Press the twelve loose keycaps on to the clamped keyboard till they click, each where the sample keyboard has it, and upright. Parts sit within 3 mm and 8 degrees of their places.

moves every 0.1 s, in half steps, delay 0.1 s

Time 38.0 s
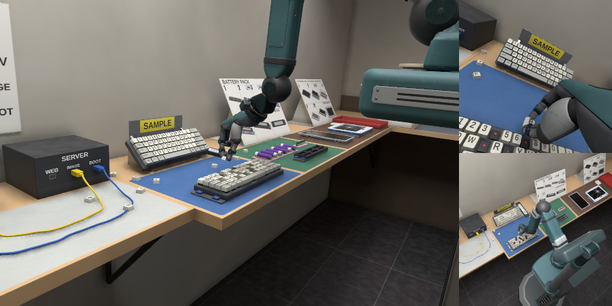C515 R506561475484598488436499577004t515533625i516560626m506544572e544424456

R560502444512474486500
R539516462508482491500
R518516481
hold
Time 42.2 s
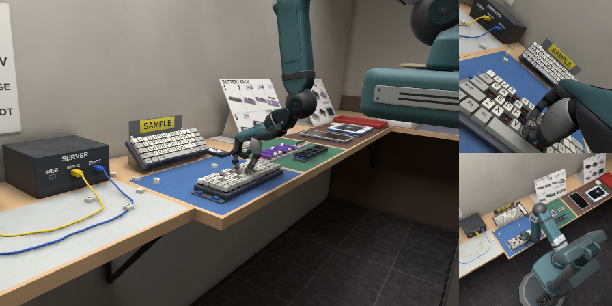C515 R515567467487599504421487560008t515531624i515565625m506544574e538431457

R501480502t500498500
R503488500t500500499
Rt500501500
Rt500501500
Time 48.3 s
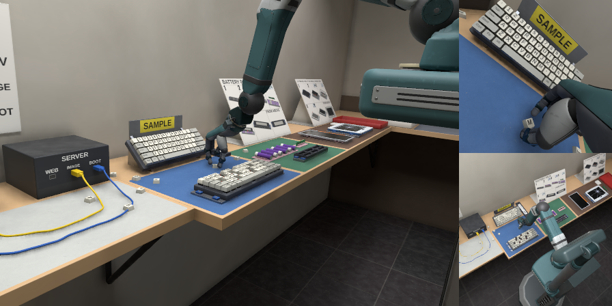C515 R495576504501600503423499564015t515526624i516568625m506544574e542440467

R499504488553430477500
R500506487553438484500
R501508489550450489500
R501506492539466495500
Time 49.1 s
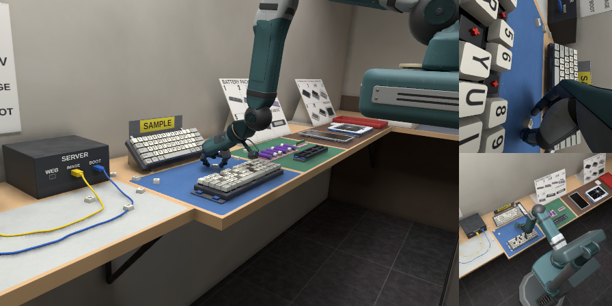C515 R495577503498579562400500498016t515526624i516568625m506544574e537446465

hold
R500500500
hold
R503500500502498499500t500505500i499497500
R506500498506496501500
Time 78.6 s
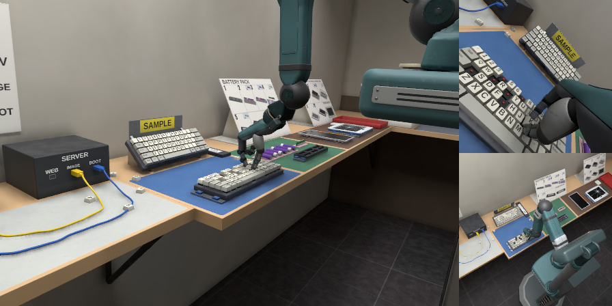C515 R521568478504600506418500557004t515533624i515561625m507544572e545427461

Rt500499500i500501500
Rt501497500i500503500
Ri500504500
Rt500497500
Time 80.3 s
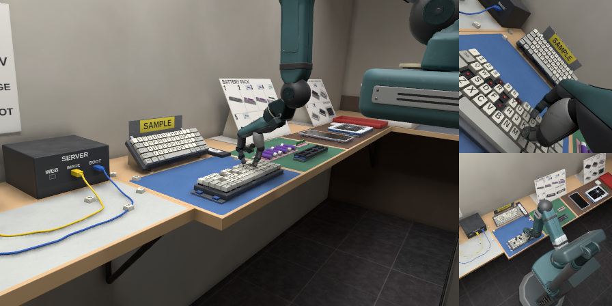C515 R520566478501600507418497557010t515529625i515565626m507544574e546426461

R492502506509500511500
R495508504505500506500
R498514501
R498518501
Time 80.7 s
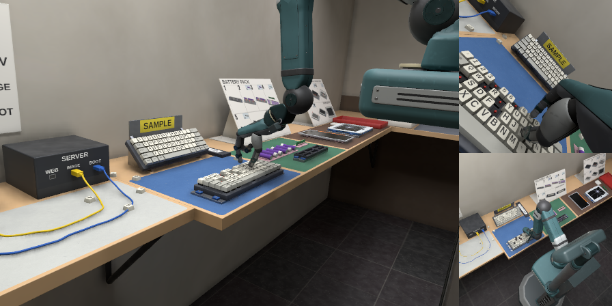C515 R518566480493599513419487557010t515529625i515564626m507544574e544429462

R498520501
R498520501
R498516501t501499500
R497498502501500502500
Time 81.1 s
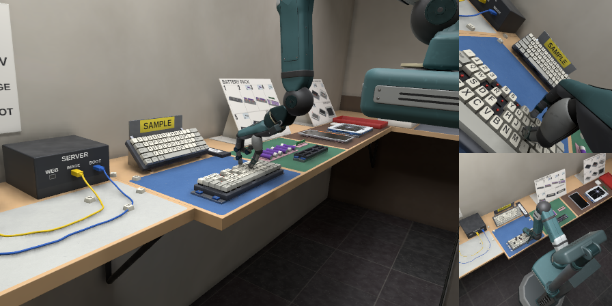C515 R518567479493599513419487557009t514530624i515564626m507544574e543431462

R498482504t502498501
R500478503
Rt500500501
R502498499t499500500
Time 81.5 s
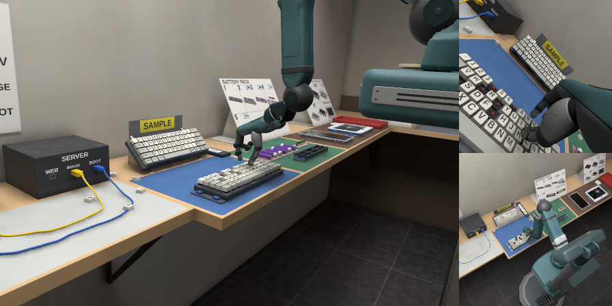C515 R518564480493599514419486557011t516528625i515564626m507544574e545428461

hold
R500498503499500498500t500497500i500504500
R497488520494502489500t500497500
R493480543489502483500
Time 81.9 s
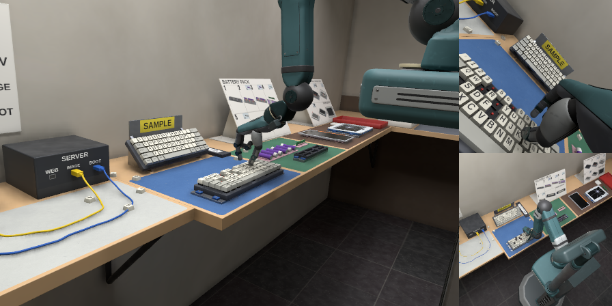C515 R518564480493599513419487557012t515528625i515565626m507544574e545427461

R490486573491504482500
R490498596496506485500
R491508610501508492500
R492516614504508495500
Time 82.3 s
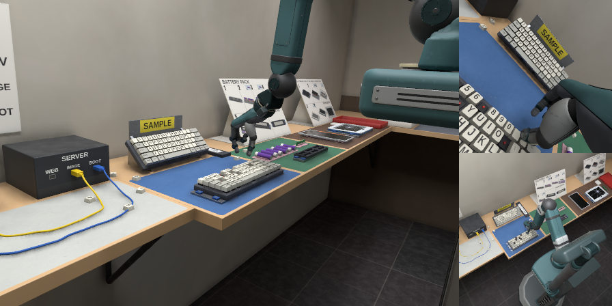C515 R516562497506599508420500560016t515526625i515568626m507544574e551423463

R494518613506506495500
R495520609508504497500
R495522599506504498500
R496524584505504496500
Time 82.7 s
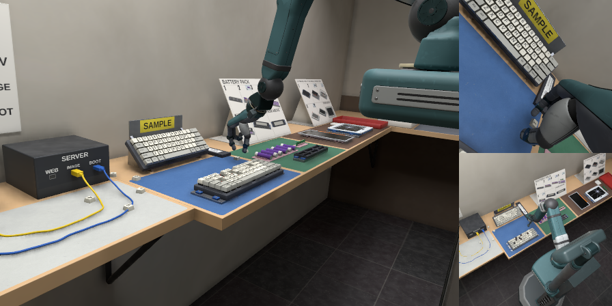C515 R514566520510599511423500564016t515526625i515568626m507544574e553431472

R498530557
R500534530
R500534513503500500500
R501530504
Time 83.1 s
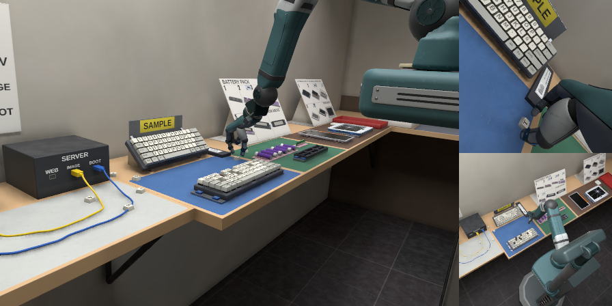C515 R513573531512599512424501565016t515526625i515568626m507544574e554440478

R502520499
hold
hold
hold
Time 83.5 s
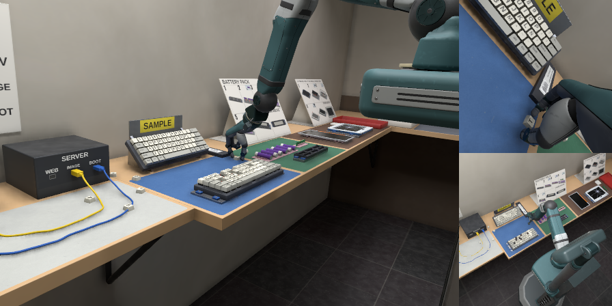C515 R513576531511598513424500565016t515526625i515568625m507544574e553443479

R500500500
Rt500507500i500495500
R498500501
Ri500494500
Rt500506500i500494500
Rt500505500i500494500
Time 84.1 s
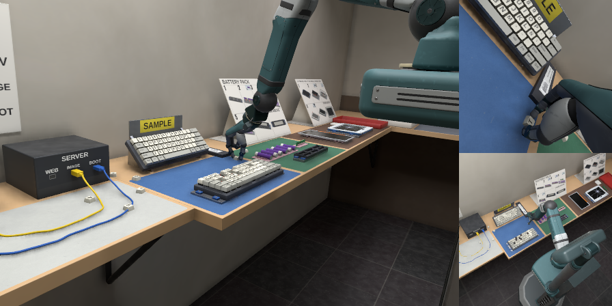C515 R513576531511598513424500565008t515531625i515564626m507544574e553443479

Rt500505500i501494500
Rt501502499i501497499
Rm500499499
R500502500497506502500m500499498
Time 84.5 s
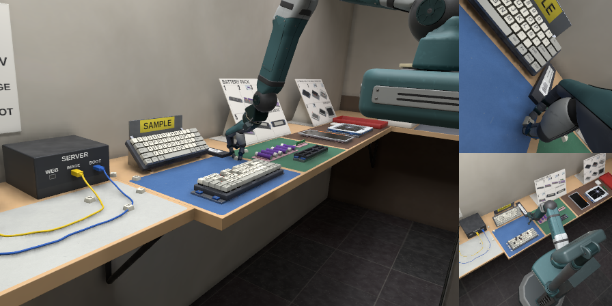C515 R513576531511598513424500565004t515533625i516561626m507544574e553443479

R501502502490518510500i500498499
R502502503485532517500
R505502504481544525500
R506502505479552531500
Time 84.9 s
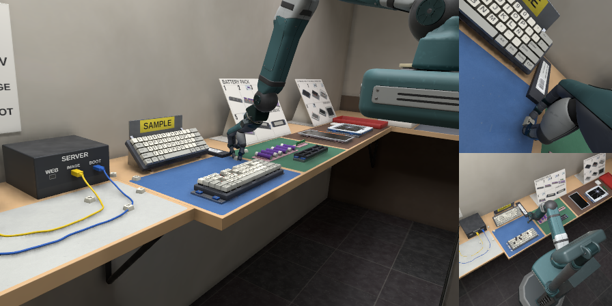C515 R513576531504600504436500577004t515533625i516561626m507543572e554443480

R508502504480554533500
R508502501482554536500
R508502501488552540500
R510504500491550544500
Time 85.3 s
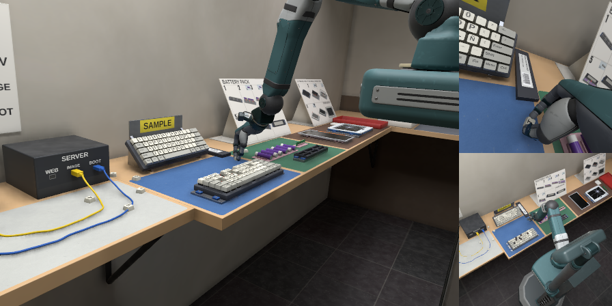C515 R514576531477597493472500596004t515533625i516561626m507543572e555444481

R509506498494548548500
R508506497498544550500
R509508496502540552500
R508508497505532546500
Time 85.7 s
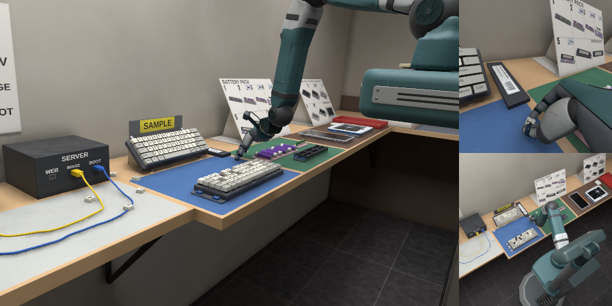C515 R514577531444583503506500600004t516533624i516561626m507543572e556448483

R505506496506520538500
R503504498505512524500
hold
hold
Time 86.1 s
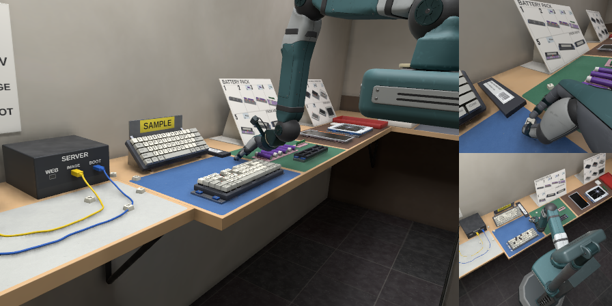C515 R514577531428567514520500598004t516533625i516561626m507543572e555456485

R500502500501500502500
hold
hold
R500500503t499501500i500499500
R500498503500498497500t499500500i500499500
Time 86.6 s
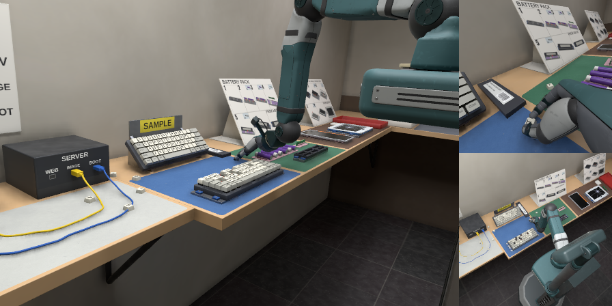C515 R514577531427567515520500598004t516533625i516561626m507543572e555457485

R498496501497492487500t500498500i500502500
R497494502495484471500t501496500i500505500
R492492503496472455500t500492500i500508500m500500501
R491490504497460444500
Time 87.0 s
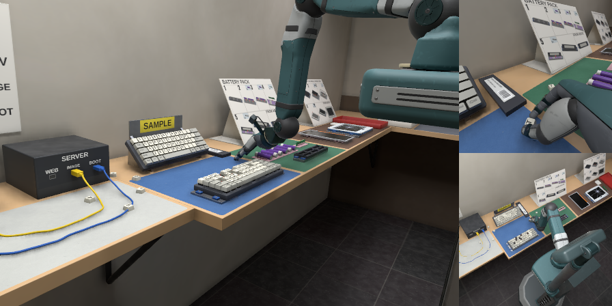C515 R514577531432572512517500599005t516532625i516562626m507543572e555453485

R488490504503448438500t499496500i499503500m500500502
R487492503507436437500
R489494499515430441500
R490496497521426446500
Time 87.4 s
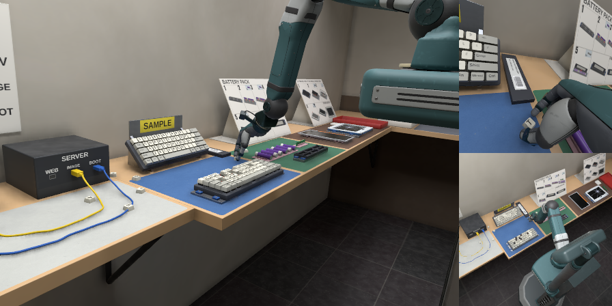C515 R514576531472596494476499597016t516525625i515568626m507543574e556444482

R491500494528424451500
R491502492533426457500
R493502490539426462500
R496504488547430466500
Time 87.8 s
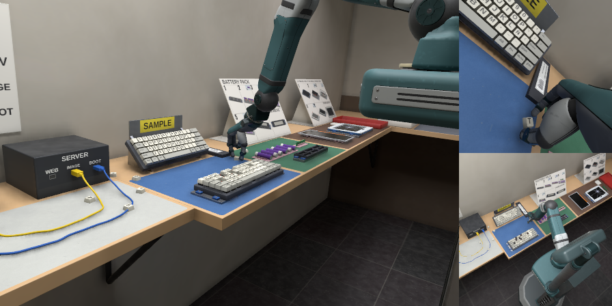C515 R513576531508599510428499570016t515525625i515568626m507543574e553443479

R497506487549438472500
R499508488547450479500
R501506492537466486500
R501506494527478492500
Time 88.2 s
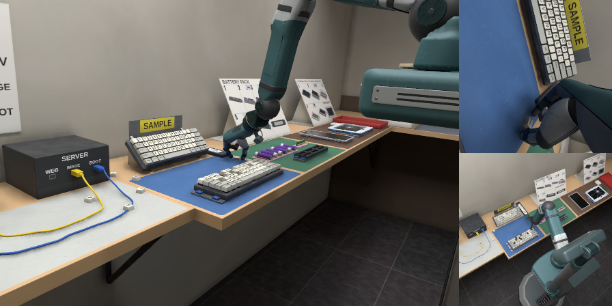C515 R513576530515588545406500534016t515525625i515568626m507543574e550445478

hold
R500500500504498499500
hold
R500500500500500500500
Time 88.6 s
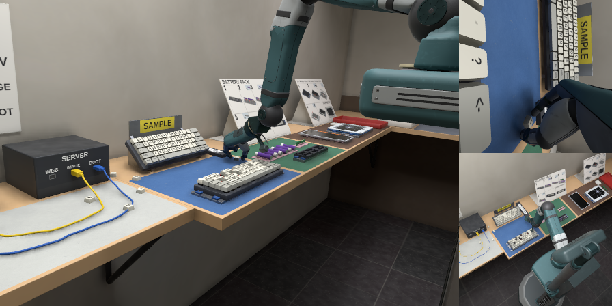C515 R513577530512579560402500520016t515525625i515568626m507543574e549447478

Rt500507500i500494500
R500502497504498499500
R504502495507496500500t500507500i501493500
Rt500506500i501493500
R502500499502498499500t501506500i501493500
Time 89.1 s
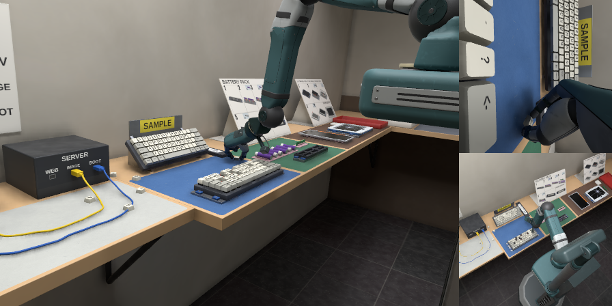C515 R513577529511577563402500518007t515531625i515563626m507543574e549448478

Rt500502499i500497499
R500500500497502500500t500502499i500497499m499500499
R500500503487510503500
R499500506476518505500m500500498
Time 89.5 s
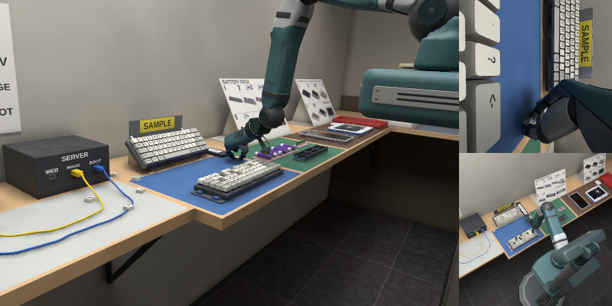C515 R513577529512577563402500518004t515532625i515560626m507543574e549448478

R500498507466528511500
R499498508458538514500
R500500510459544519500
R502500509461548522500
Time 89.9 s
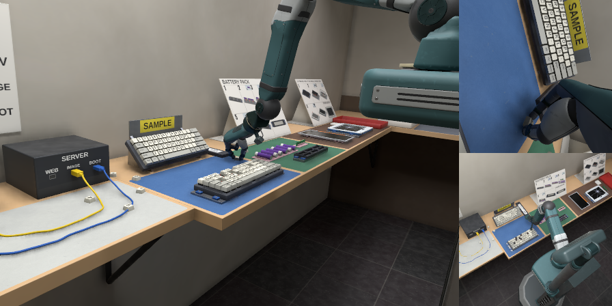C515 R513576530516590540407500538004t514532625i515560626m507543572e551444478

R503502508464550522500
R504502509468552524500
R506502508472554526500
R508502507475554529500
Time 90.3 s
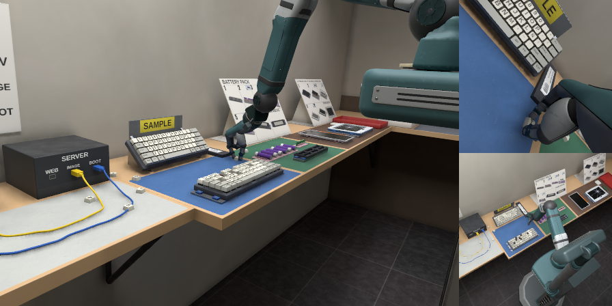C515 R513576530509599510427500569004t514532625i516559626m507543572e553443479

R509504506480554533500
R508504504483552533500
R508504501486550534500
R508504501490546536500
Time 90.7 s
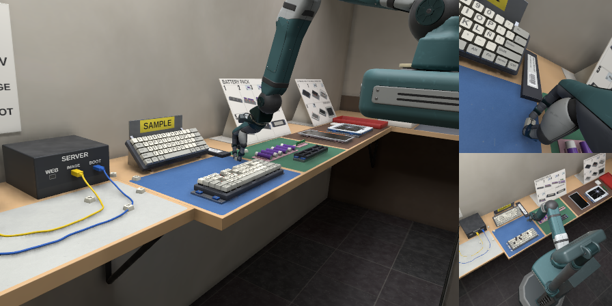C515 R513576530486599494460500592004t514532625i515560626m507543572e555444481

R507504500493536530500
R505502496496524521500t502502499m500500499
R500482480499508508500
R496460458502492499500
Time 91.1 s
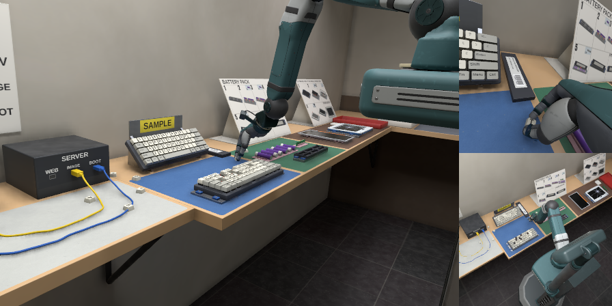C515 R514576530464593494486500599004t514533625i515560626m507543572e556445482

R491450426503478490500
R487458397503468485500
R483466379505462484500
R481470373507456482500
